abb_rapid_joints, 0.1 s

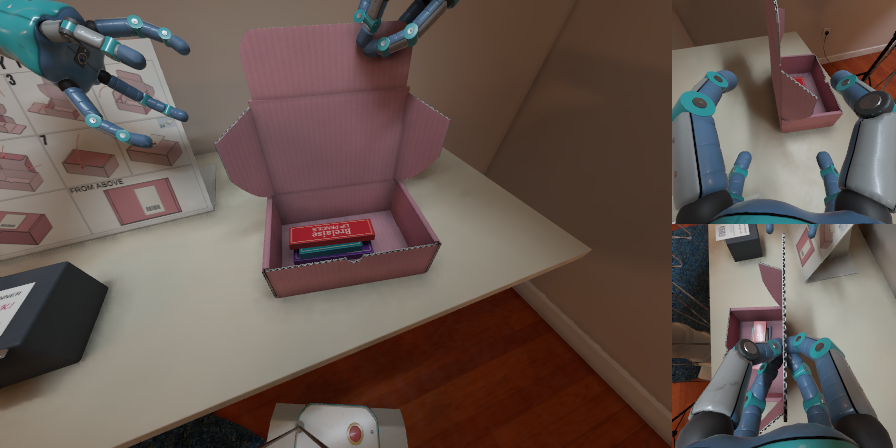R joints 66 34 -48 80 106 -74 86, 497 -52 270, -18 72 -67, 76 -33 -56, 1, tips 0 -6 123, 8 0 122, 0 8 123, -7 0 122. L joints 25 45 -10 95 -71 81 -107, 457 195 233, 1 -89 -46, -67 -35 65, 108, tips 0 61 123, 61 0 123, 0 -61 123, -61 0 123. Torso joints 513. Base. Head 2 46. Camera 167 -29 312, 69 5 -72, 4 -100 -3
T_ROB_R: MoveAbsJ [66.4,33.7,-48.1,80.5,106.2,-74.4,86.0], vmax, fine, tool0;
T_ROB_R: g_MoveTo 0.8;
T_ROB_R: Set_thumb [0.0,-6.1,122.6];
T_ROB_R: Set_index [8.1,0.0,122.2];
T_ROB_R: Set_middle [0.0,8.1,122.6];
T_ROB_R: Set_ring [-6.6,0.0,122.4];
T_ROB_L: MoveAbsJ [25.2,44.9,-10.3,94.7,-71.1,81.4,-106.9], vmax, fine, tool0;
T_ROB_L: g_MoveTo 108.2;
T_ROB_L: Set_thumb [0.0,60.7,123.5];
T_ROB_L: Set_index [60.9,0.0,123.2];
T_ROB_L: Set_middle [0.0,-60.9,123.5];
T_ROB_L: Set_ring [-60.8,0.0,123.3];
Set_torso [512.8];
Set_base [0.0,0.0,0.0];
Set_head [2.2,45.8];

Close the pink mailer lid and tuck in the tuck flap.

T_ROB_R: MoveAbsJ [65.3,34.9,-48.0,83.9,104.2,-72.2,85.9], vmax, fine, tool0;
T_ROB_R: g_MoveTo 0.6;
T_ROB_R: Set_thumb [0.0,20.0,102.5];
T_ROB_R: Set_index [-25.8,0.0,91.2];
T_ROB_R: Set_middle [0.0,-26.9,90.6];
T_ROB_R: Set_ring [26.3,0.0,90.1];
T_ROB_L: g_MoveTo 108.6;
T_ROB_L: Set_thumb [0.0,60.9,123.4];
T_ROB_L: Set_index [61.2,0.0,123.2];
T_ROB_L: Set_middle [0.0,-61.2,123.4];
T_ROB_L: Set_ring [-61.2,0.0,123.3];
